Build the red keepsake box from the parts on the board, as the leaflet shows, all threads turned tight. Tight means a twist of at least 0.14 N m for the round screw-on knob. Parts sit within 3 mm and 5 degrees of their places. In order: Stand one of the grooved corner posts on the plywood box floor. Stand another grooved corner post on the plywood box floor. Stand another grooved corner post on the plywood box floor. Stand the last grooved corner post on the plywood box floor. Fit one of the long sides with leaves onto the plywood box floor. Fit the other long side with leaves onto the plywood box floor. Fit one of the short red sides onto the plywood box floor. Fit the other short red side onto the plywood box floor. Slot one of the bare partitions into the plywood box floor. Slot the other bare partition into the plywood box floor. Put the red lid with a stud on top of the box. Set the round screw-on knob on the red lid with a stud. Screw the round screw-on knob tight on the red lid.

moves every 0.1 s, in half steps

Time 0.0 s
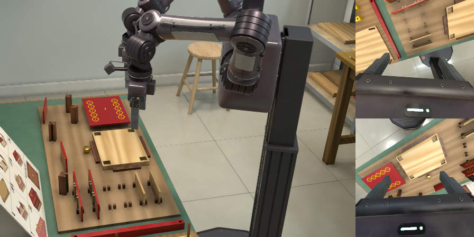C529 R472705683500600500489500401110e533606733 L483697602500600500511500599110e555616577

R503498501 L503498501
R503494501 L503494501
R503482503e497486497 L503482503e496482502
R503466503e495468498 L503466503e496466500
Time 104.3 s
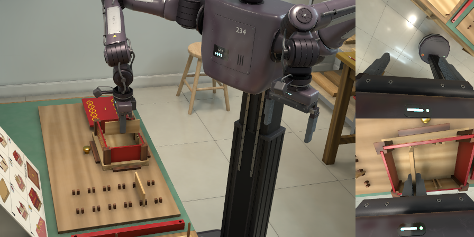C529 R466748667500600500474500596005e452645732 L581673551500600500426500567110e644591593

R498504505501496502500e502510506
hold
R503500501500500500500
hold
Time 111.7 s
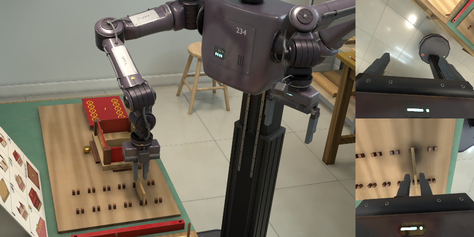C529 R486757609500600500596500529020e455658669 L582673550500600500426500567110e644592594

hold
R502506504
R502516504
R500532504
R499544503
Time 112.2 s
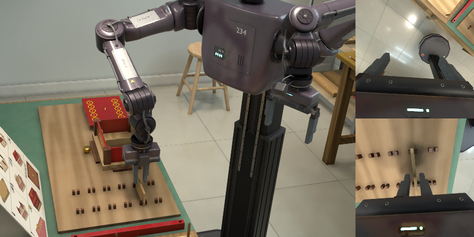C529 R486761609500600500596500529020e456660669 L582673550500600500426500567110e644592594

R501546502499498498500
R502540504
R500528504500500500500
R499516503
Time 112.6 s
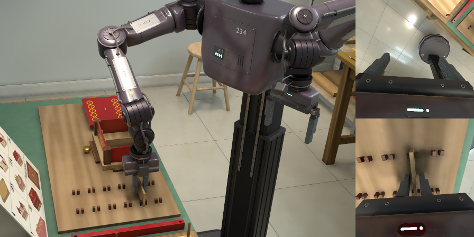C529 R486770609500600500596500530020e458665668 L581673550500600500426500567110e644592594

hold
R501500502
R501498502500500500480
hold
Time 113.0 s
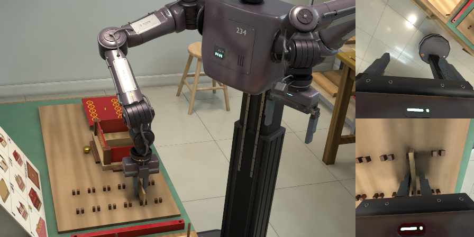C529 R486771609500600500596500530020e458666668 L582673550500600500426500567110e644592594

hold
hold
hold
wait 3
R499484503
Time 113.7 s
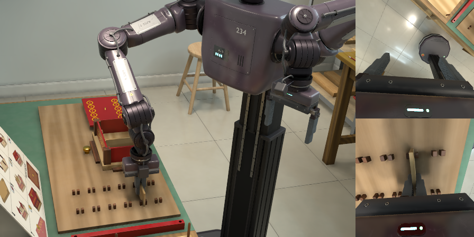C529 R486771609500600500596500529005e458666668 L582673550500600500426500567110e644592594

R500464504500498500500
R497438514500486500500
R491420530500470500500e474444526
R479422559500456500500
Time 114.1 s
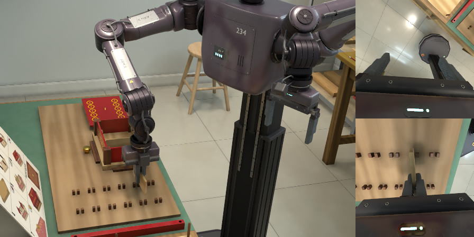C529 R485758612500600500591500540005e454658672 L582673550500600500426500567110e644592594

R469440587500446500500
R465460602502440499500
R463474607502436499500
R464484609500432500500
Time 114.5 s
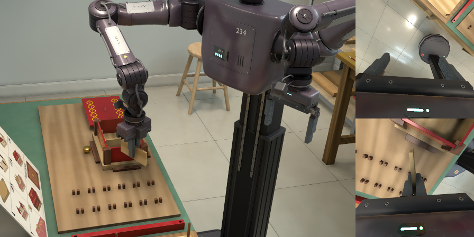C529 R478748633500600500564500577005e447649693 L581673550500600500426500567110e644592594

R465488606500430500500e493478612
R465492606502430499500e506480611
R465494606502432499500
R464496609500434500500
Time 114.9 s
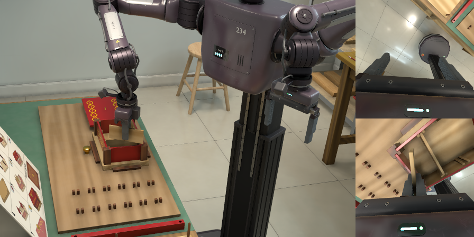C529 R470746657500600500517499599005e448645719 L581673550500600500426500567110e644592593

R464500609500438500500
R467504597501450502500
R473506581501462502500
R480508556500474500500
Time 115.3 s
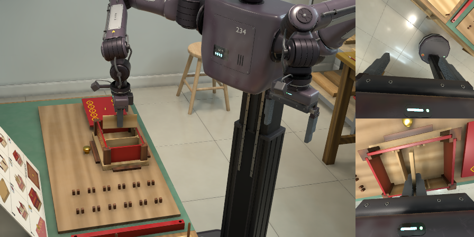C529 R462747678500600500478500598005e459647744 L581673551500600500426500567110e644591593

R488510533500484500500
R495506515
R501504506501498502500
hold
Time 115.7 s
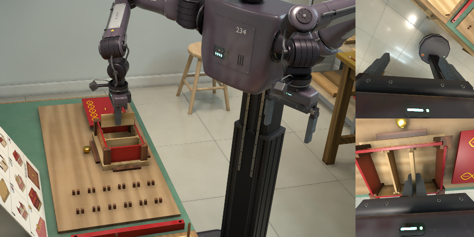C529 R461749682500600500471500596005e462648749 L581673550500600500426500567110e644591593

hold
hold
R501498502
hold
R501498497
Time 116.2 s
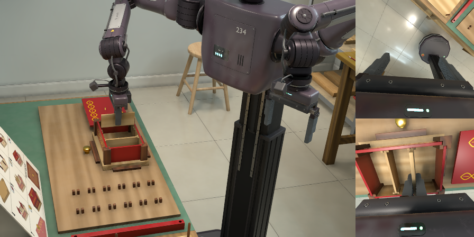C529 R461749682499600500471499596005e462648749 L581673550500600500426500567110e644591593

hold
hold
hold
R503504501499498498500
R503508501
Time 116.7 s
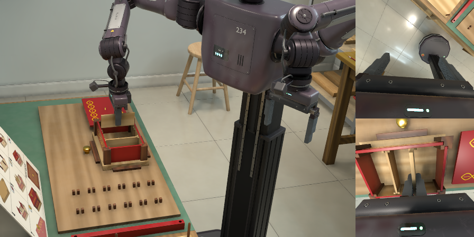C529 R461749682500600500470500595005e461648748 L581673550500600500426500567110e644591593

R501512502
R501514502
R503514501
R503512501
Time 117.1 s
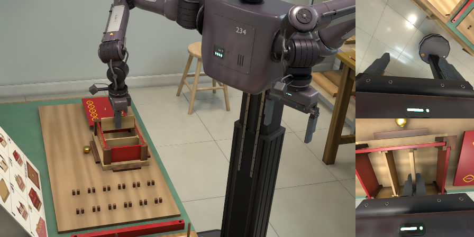C529 R461752682500600500470500595005e461648747 L581673550500600500426500567110e644591593

hold
R501500502
hold
hold
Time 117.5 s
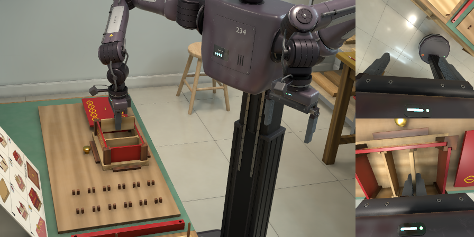C529 R461753682500600500470500595005e460648747 L581673550500600500426500567110e644591593

R503508501
R503518501
R503526501
R501532502
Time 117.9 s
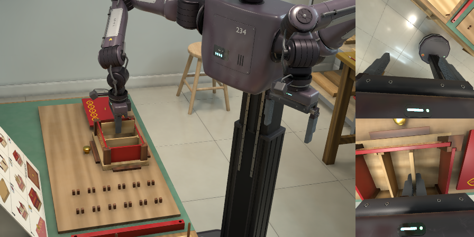C529 R461757682500600500470500595005e459649745 L581673550500600500426500567110e644591593

R501536502
R503534501
R503524501
R501514502
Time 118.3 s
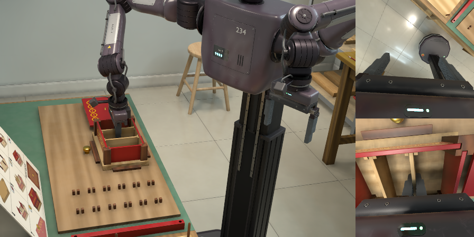C529 R461765682500600500470500595005e457650742 L581673550500600500426500567110e644591593

R503508501
hold
hold
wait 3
R502500499e501506502
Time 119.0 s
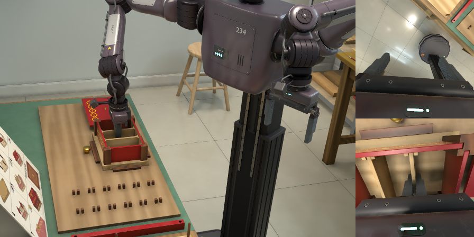C529 R461766682500600500470500595005e457650741 L581673550500600500426500567110e644591593

hold
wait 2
R503500501500500500515
hold
hold
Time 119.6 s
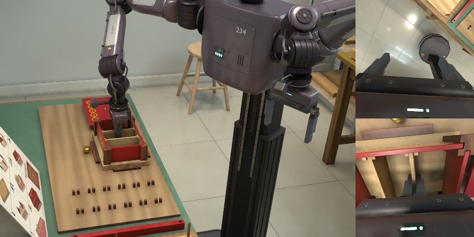C529 R461766682500600500470500595005e457651742 L581673550500600500426500567110e644591593

hold
hold
hold
hold
hold
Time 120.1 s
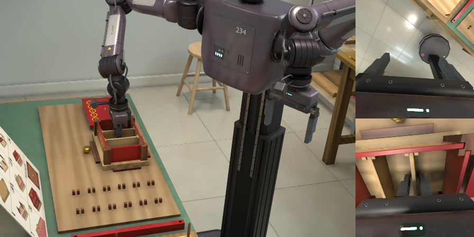C529 R461766682500600500470500595020e457651741 L581673550500600500426500567110e644591593

R501484502
R501466502
R500438504500500500503
R495418515
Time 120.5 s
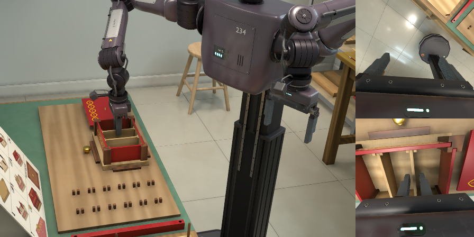C529 R461758682500600500470500595020e460649746 L581673550500600500426500567110e644591593

R485432552
R474460592
R467480612500500500503e593500582
R464492615e590500568
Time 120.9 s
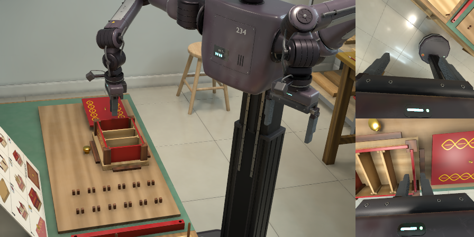C529 R454748703500600500470500595023e476648763 L581673551500600500426500567110e644592593

R465500613e581498553
R465504613
R466512610500502500500
R467520607e536492517
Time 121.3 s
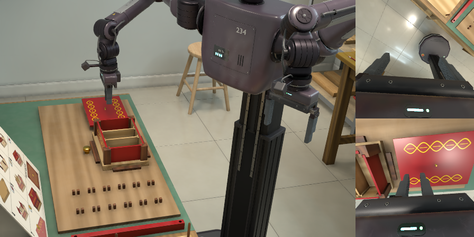C529 R447749724500600499471501596023e492646772 L581673551500600500426500567110e643592593

R472534588e517498508
R482544564e498502501
R491540534e488504497
R497530512e485504495
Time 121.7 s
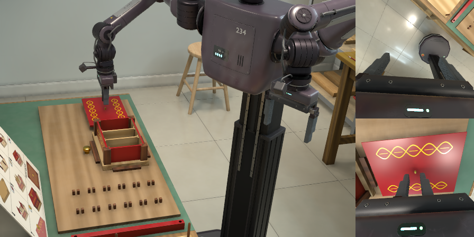C529 R442759739500600499471501596023e493646773 L581673551500600500426500567110e643592593

R501516502e490502498
R503506501e496502500
Re498500501
hold
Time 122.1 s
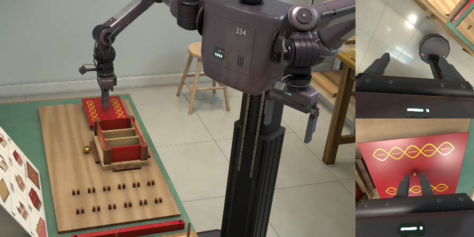C529 R442760740500600500471500596023e492646772 L581673551500600500426500567110e643592593

hold
hold
R502504499
R501510497
R502518499
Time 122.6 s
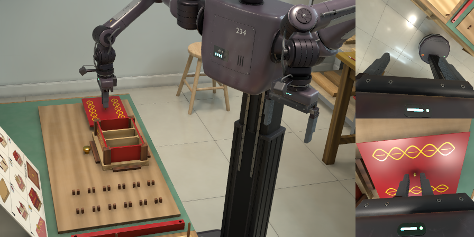C529 R442761740500600500471500596023e491647772 L581673551500600500426500567110e643592593

R503522501
R503516501
R503510501
hold
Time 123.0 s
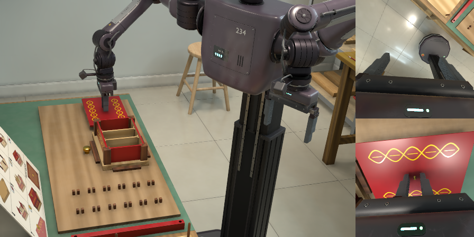C529 R442765740500600500471500596023e489647771 L581673551500600500426500567110e643592593

hold
R502498499502500499477
hold
hold
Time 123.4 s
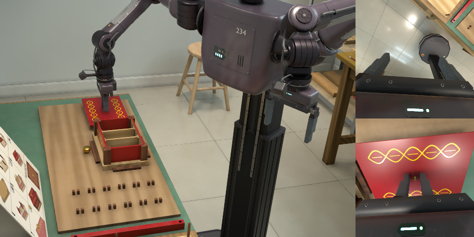C529 R442766739501600500471500596023e488647770 L581673551500600500426500567110e643592593

hold
hold
hold
hold
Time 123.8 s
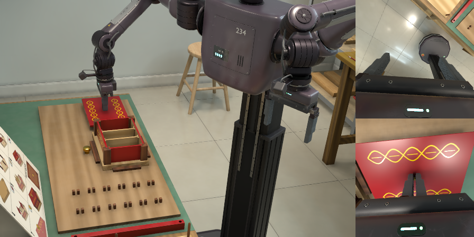C529 R442766739501600500471500596005e488647770 L581673551500600500426500567110e643592593

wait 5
R504498500
hold
hold
hold
R504486500
R503472501e522500510
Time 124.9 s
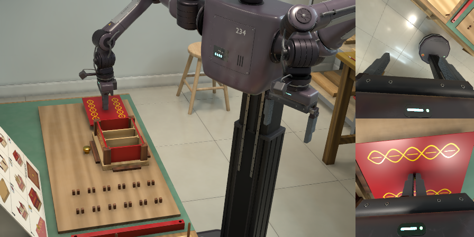C529 R442764740501600501471500596005e489647771 L581673551500600500426500567110e643592593

R502448499
R504428494
R512424477
R519434453e514500507
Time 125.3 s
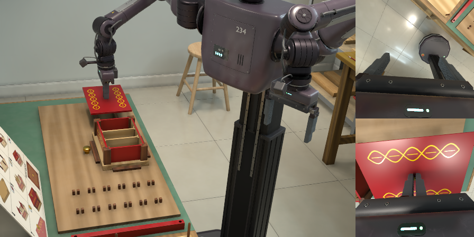C529 R444750736500600501471500596005e495645774 L581673551500600500426500567110e644591593

R525456431
R530474418
R533486414
R533492414e455508482
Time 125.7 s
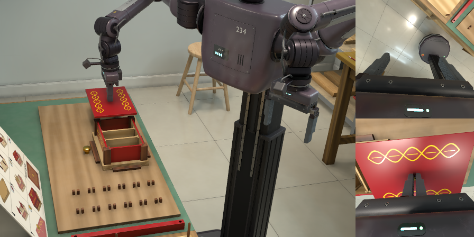C529 R449745720500600501471499596005e491646772 L581673550500600500426500567110e643591593

R533494414e449512476
R534494412e439510463
R535496413
R533498414
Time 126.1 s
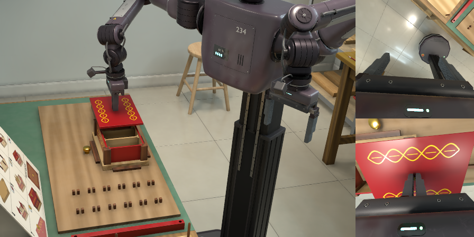C529 R456744701500600501471499596005e478647764 L581673551500600500426500567110e644591593

R533500414
R533500414
R529502425
R526504439
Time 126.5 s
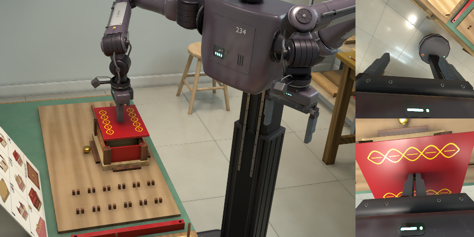C529 R463745680501600501471499596005e462648749 L581673550500600500426500567110e644591593

R520508459
R510508476
R505504491
R502502499
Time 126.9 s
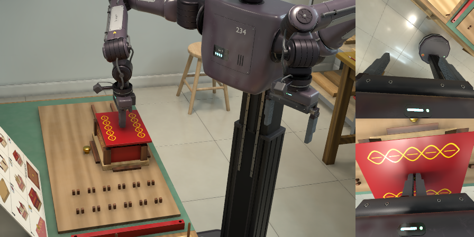C529 R465747675501600501471500596005e457648742 L581673550500600500426500567110e644591593

hold
hold
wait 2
R495498498
R488500497
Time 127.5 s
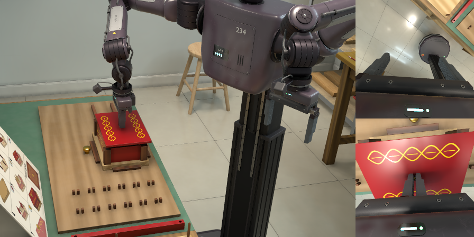C529 R465748675501600500471500596005e457649742 L581673550500600500426500567110e644591593

R491502499
R498504501
R501506502
R501508502
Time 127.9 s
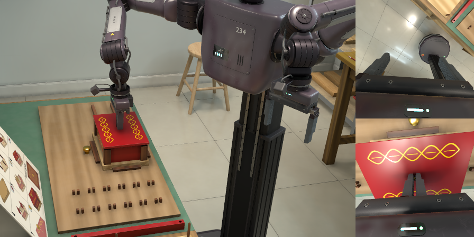C529 R463749675501600501471500596005e457649741 L581673550500600500426500567110e644591593

R503506501500500500500
R503504501
R503502501
R501502502
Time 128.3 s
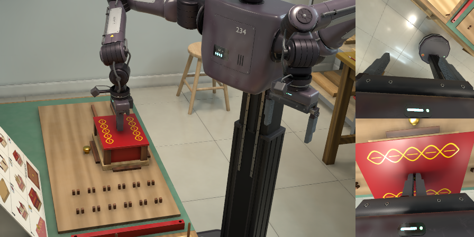C529 R463751675501600500471500596005e456649741 L581673550500600500426500567110e644591593

hold
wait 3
R503500501500500500517
hold
hold
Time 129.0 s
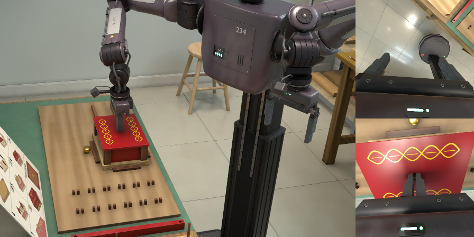C529 R463751675501600501471500596005e456649741 L581673550500600500426500567110e644591593

hold
hold
hold
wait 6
R498484501
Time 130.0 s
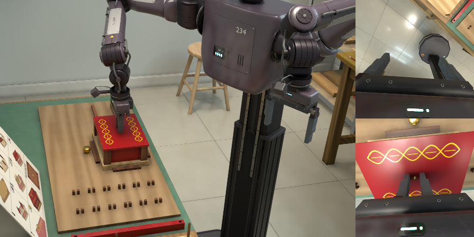C529 R463751675501600501471500596022e456649740 L581673550500600500426500567110e644591593

R488468498
R452470490
R414484482
R391510474
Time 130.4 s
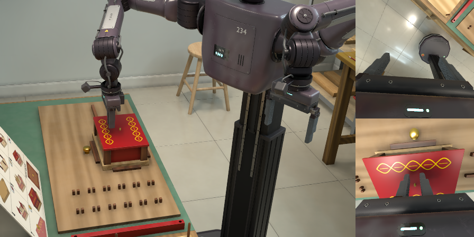C529 R456746673501600500471500596022e456648740 L582673551500600500426500567110e644591593

R390536475e473502446
R421560483e476504449
R457572492499500503500
R487562499
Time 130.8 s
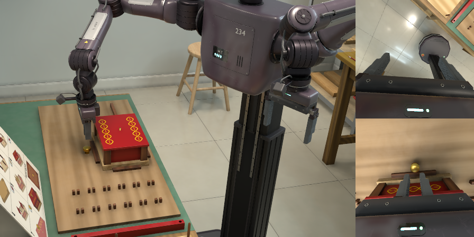C529 R434758668501600501471500596022e451650729 L581673550500600500426500567110e644592594

R501540502499500503518
R503520503
R503508501
hold
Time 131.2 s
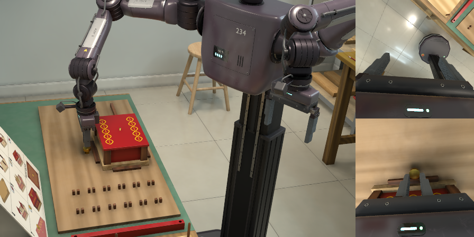C529 R434764668500600500471500596022e450652727 L581673551500600500426500567110e644592594

R502500499
hold
hold
hold
hold
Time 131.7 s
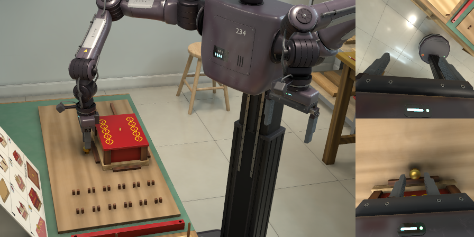C529 R434764668500600500471500596040e450652727 L581673550500600500426500567110e644592594

hold
R501506502
R501514502
R501522502
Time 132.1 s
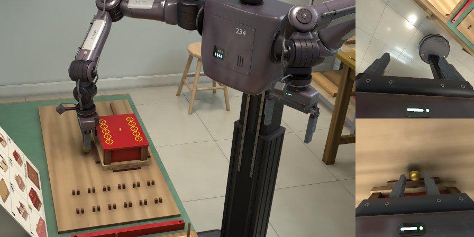C529 R434766668500600500471500596040e450652726 L581673550500600500426500567110e644592594

R503528501
R503524501
R501514502
hold
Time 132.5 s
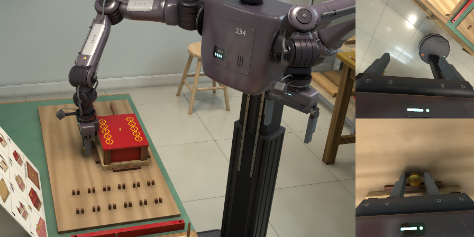C529 R434771668500600501471500596040e450654724 L581673550500600500426500567110e644592594

R503500501
R503498501498500501460
hold
R501498502500500500500
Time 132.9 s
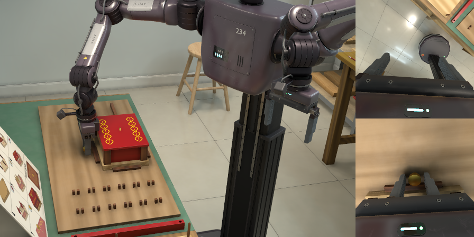C529 R434771668500600500471500596040e450654724 L581673550500600500426500567110e644592594

hold
hold
hold
hold
hold
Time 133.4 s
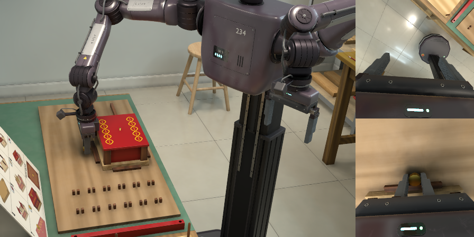C529 R434771668500600500471500596026e450654724 L581673550500600500426500567110e644592594

R503484501
R503468501500496500500
R503444501500472500500
R505426502500446500500
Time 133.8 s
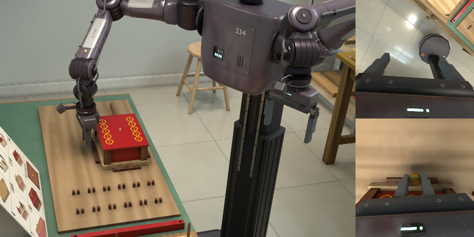C529 R434764669500600500462500593026e451652727 L581673550500600500426500567110e644592594

R507416501500426500500
R510418502500414500500
R517424504500410500500e507478521
R525430507502408499500e509480520
